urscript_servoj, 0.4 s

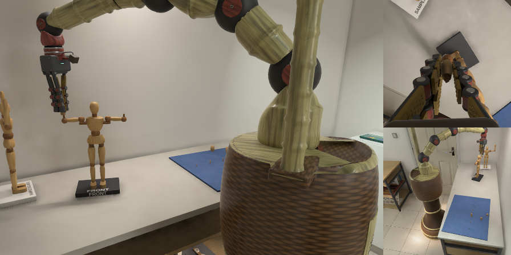R joints -13 45 20 42 -2 75 -2, 796 164 1157, -3 -5 -100, 27 -96 4, 16. Torso joints 378. Base. Camera -144 776 1341, 52 -82 -24, -84 -54 3
servoj([-0.2238, 0.7882, 0.3524, 0.7283, -0.0409, 1.3103, -0.0397])
rq_move(225)
set_torso([0.378])
set_base([0.000, 0.000, 0.0000])

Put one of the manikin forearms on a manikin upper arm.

servoj([-0.2227, 0.7911, 0.3578, 0.7313, -0.0411, 1.2995, -0.0403])
rq_move(254)
